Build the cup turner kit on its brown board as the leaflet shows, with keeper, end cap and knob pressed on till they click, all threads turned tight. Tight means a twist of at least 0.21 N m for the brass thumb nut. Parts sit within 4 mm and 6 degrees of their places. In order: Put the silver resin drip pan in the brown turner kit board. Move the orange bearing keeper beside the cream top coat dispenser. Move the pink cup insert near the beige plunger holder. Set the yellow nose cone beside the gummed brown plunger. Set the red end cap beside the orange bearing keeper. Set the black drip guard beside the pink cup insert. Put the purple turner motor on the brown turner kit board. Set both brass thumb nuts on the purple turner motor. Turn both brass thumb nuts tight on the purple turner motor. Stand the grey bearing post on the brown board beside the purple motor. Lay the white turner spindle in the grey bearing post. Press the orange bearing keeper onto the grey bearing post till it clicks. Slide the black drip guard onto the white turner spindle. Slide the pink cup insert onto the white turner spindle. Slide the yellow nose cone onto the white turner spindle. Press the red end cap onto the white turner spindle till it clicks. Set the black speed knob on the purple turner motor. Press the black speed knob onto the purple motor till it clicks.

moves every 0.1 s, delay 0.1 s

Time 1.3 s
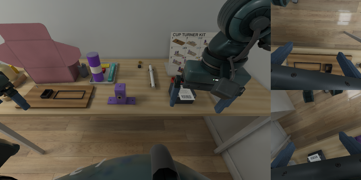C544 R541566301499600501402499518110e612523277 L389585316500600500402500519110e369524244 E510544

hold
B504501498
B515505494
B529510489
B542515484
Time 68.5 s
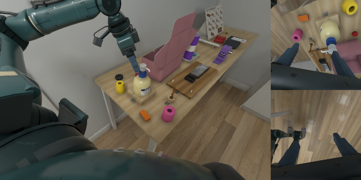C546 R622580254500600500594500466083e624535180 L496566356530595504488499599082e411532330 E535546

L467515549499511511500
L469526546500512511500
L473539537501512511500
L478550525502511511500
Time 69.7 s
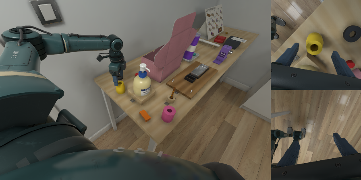C546 R622580254500600500594500466083e624535180 L477613379500600500524500597082e419541335 E535546

hold
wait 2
L503514498
L505529497
L504537498
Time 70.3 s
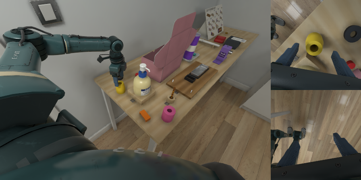C546 R622580254500600500594500466083e624535180 L477615379500600500523500597082e419541336 E535546

L502536499
L500529499
L499519499
L500509500
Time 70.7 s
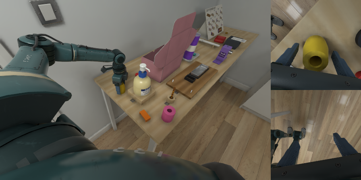C546 R622580254500600500594500466083e624535180 L479630378500600500523500597082e423546337 E535546

hold
hold
hold
L500500500500500500493
hold
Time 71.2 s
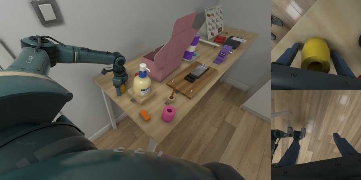C546 R622580254500600500594500466083e624535180 L479632378500600500523500597082e424547338 E535546

L500500500500500500493
hold
L500500500500500500493
hold
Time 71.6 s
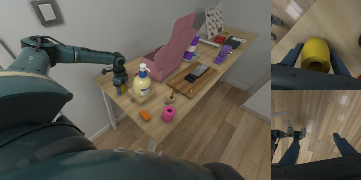C546 R622580254500600500594500466083e624535180 L479632378500600500523500597070e424547338 E535546

L500500500500500500493
hold
L500500500500500500493
hold
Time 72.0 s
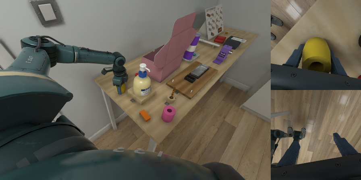C546 R622580254500600500594500466083e624535180 L479632378500600500523500597056e424547338 E535546

L500500500500500500493
hold
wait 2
L500486500e498492500
L499470498
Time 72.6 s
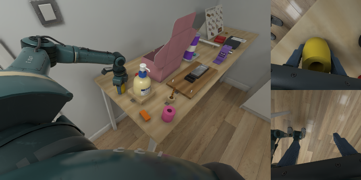C546 R622580254500600500594500466083e624535180 L478632378500600500523500597056e424547338 E535546

L495455493
L491448486
L490443482
L491443478
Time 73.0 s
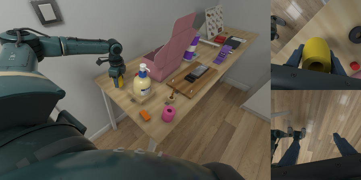C546 R622580254500600500594500466083e624535180 L476612374500600500523500597056e417541334 E535546

L499447471
L509454464
L521465457
L530476453e511490507
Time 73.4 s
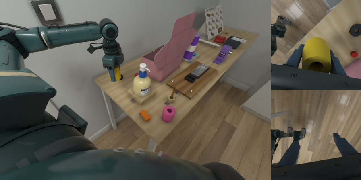C546 R622580254500600500594500466083e624535180 L479589358500600501523499597056e409537329 E535546

L539485455e520487514
L546491459
L552497466
L556501472
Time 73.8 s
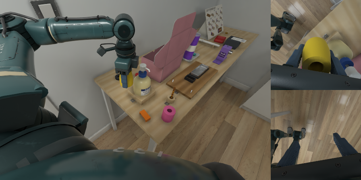C546 R622580254500600500594500466083e624535180 L494585343499600501523500597056e418533335 E535546

L559505478
L559507483e559496516
L560509489e560498511
L561512495e560501506
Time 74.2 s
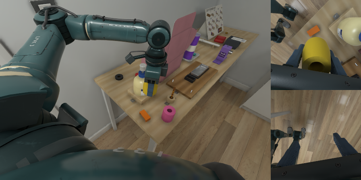C546 R622580254500600500594500466083e624535180 L519587334499600500524500597056e442530344 E535546

L561516503e558505501
L558519511e556508496
L556522518
L550525523
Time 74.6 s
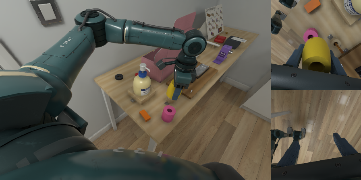C546 R622579254500600500594500466083e624535180 L545593336499600499523501597056e469532344 E535546

L540536521
L528548516
L515553510e517527492
L506550507501501499500e509523494
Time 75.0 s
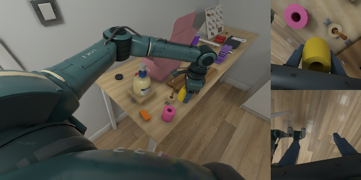C546 R622579254500600500594500466083e624535180 L561613343499600499523501597056e488544339 E535546

L502539504e505519495
L501526502e504514496
L500513501e502507498
L499505501
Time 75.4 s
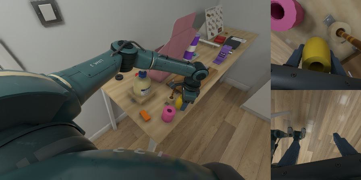C546 R622580254500600500594500466083e624535180 L562626344500600499524501597056e490550337 E535546

hold
hold
L500508500
L500516500
L500517500
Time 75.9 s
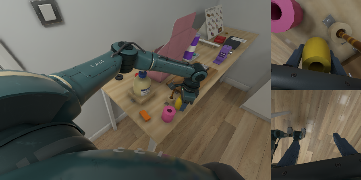C546 R622580254500600500594500466083e624535180 L562628344500600500524500597056e490552337 E535546

L500512500
L500506500
hold
hold
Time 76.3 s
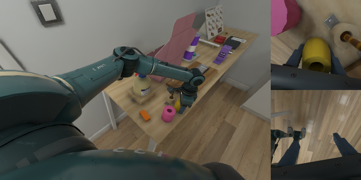C546 R622580254500600500594500466083e624535180 L562633344500600499524500597056e491555336 E535546

L499502500500500500520
hold
hold
L500500501
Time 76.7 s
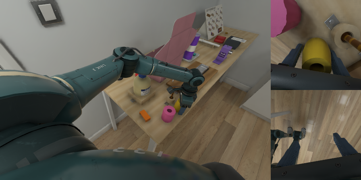C546 R622580254500600500594500466083e624535180 L562633344500600499524501597071e491555336 E535546

hold
hold
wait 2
L500485500
L500470500
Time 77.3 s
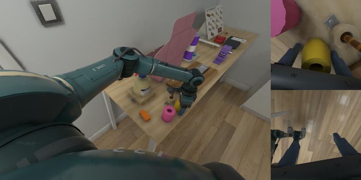C546 R622580254500600500594500466083e624535179 L562631344500600499524501597076e491554336 E535546

L500459500e493476507
L498456496500499500500e491474507
L488455485500496499500e481474510
L476455474499494497500e467474514
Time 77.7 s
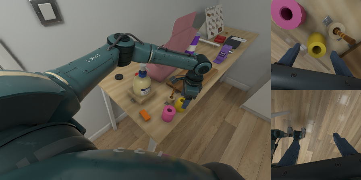C546 R622579254500600500594500466083e624536180 L561614342501600500523500597076e488546339 E535546

L462460476499493497500e456477514
L451464483499492497480e447479512
L446467490499492497500
L442470494499492497500
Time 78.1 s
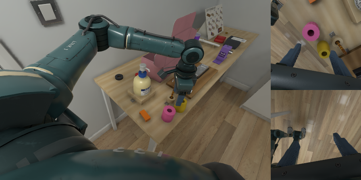C546 R622579254500600500594500466083e624535180 L543597334506600500512499599067e470535344 E535546

L442471496499492497500
L442471497499492497500
L440474501499492497500
L440479507499491497500
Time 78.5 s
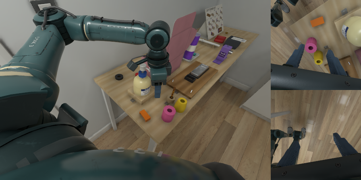C546 R622579254500600500594500466083e624535180 L515583333512599501499499600056e434531342 E535546

L441488517499491497500
L444498528499491497500
L450509538500492497500
L457517546500492497500
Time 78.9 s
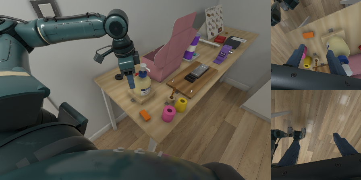C546 R622579254500600500594500466083e624535180 L494581341517599502487500599056e414534332 E535546

L465523551501492498500
L472526554501492498500
L479528557501492497500
L485529558502492497500e508501507
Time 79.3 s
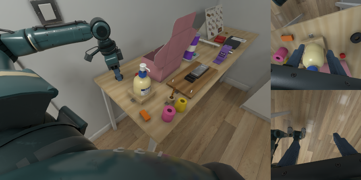C546 R622579254500600500594500466083e624535180 L479592366522597505474501597056e403539324 E535546

L489530558502492497500e514500514
L492530559502492497500e519502517
L498530559502492497500e527505521
L507528558502491497500e536507524
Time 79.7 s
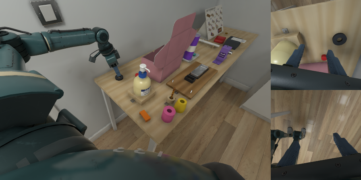C546 R622580254500600500594500466083e624535180 L475604388525596509464501593056e409540329 E535546

L527521552503490497500e546507527
L545514542503491497500
L553510529503492497500
L552511520502493497500
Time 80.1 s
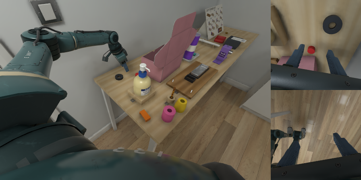C546 R622579254500600500594500466083e624535180 L487612409528595515452500588056e427543340 E535546

L537515512502496498500
L521518506
L509512503
hold
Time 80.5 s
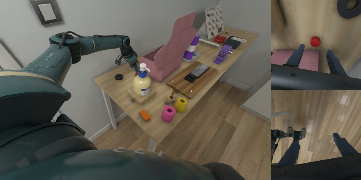C546 R622579254500600500594500466083e624535180 L500618413529594518448500585056e442547344 E535546

hold
hold
L504510503
L509521506
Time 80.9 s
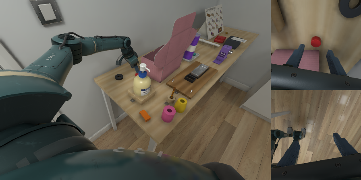C546 R622579254500600500594500466083e624535180 L501619414529594518448500585056e443548344 E535546

L511528506
L510527506
L506521504
L505513503
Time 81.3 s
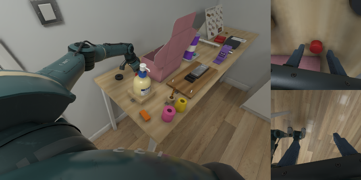C546 R622579254500600500594500466083e624535180 L505630416529594518448500585056e453555344 E535546

L502506502
hold
hold
L500500500
L500500500500500500460
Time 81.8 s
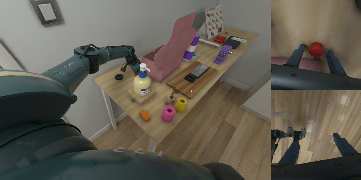C546 R622579254500600500594500466083e624535180 L506632417529594518448500585056e457558343 E535546

L500500500500500500460
L500500500500500500460
L500500500500500500460
L500500500500500500463
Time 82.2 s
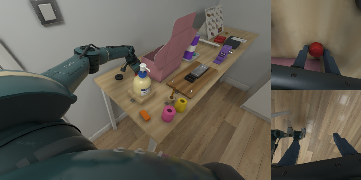C546 R622579254500600500594500466083e624535180 L506632417529594518448500585033e457558343 E535546

hold
hold
hold
L498485499
L493470498e478478504
